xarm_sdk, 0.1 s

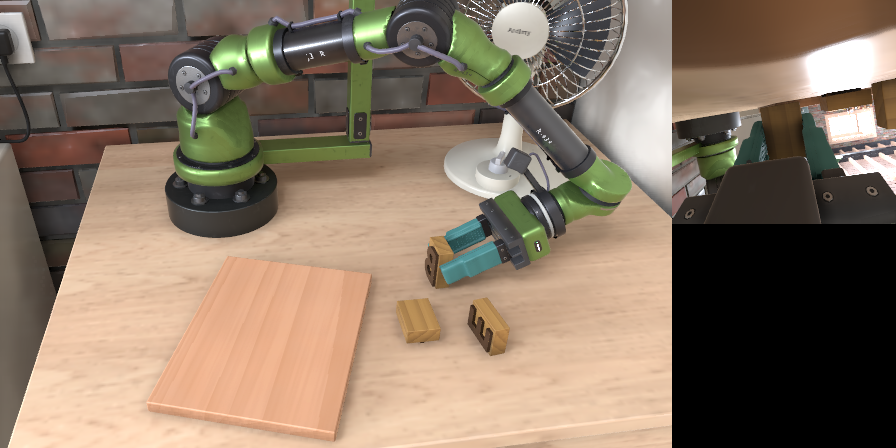R 225 288 35, 4 -91 -41, 100 5 0, 39. Camera 866 42 538, -82 13 -56, 15 99 1
arm.set_servo_cartesian([225.3, 287.7, 34.7, 179.9, 66.1, 92.8])
arm.set_gripper_position(350)

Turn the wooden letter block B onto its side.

arm.set_servo_cartesian([225.0, 287.7, 31.5, 180.0, 65.9, 92.8])
arm.set_gripper_position(260)
